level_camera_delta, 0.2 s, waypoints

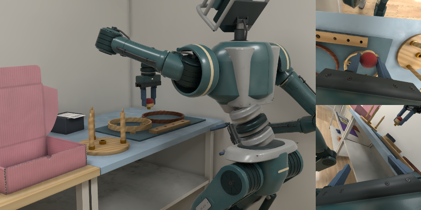R 265 474 1682, -96 19 -22, -28 -77 57, 110. L -41 294 1665, 0 100 1, -71 1 -71, 44. Base. Camera 1240, 0 18 98, 100 0 0

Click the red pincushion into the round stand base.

R500500500 L461485461499504500490 B500500500
